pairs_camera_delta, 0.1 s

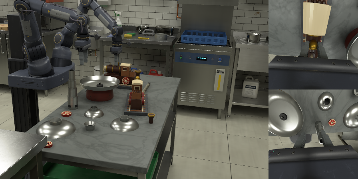R -281 -156 1689, -3 95 32, -22 30 -93, 46. L -122 -184 2134, -3 95 32, -23 30 -92, 24. Base. Camera 1441, 3 -95 -31

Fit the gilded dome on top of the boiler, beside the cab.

R: position x=+0 y=+0 z=+0 | L: position x=-1 y=+11 z=+3 rotation rx=-0.1 ry=+0.0 rz=+0.0 grip=-24 | base forward=+0 left=+0 turn_left=+0.0
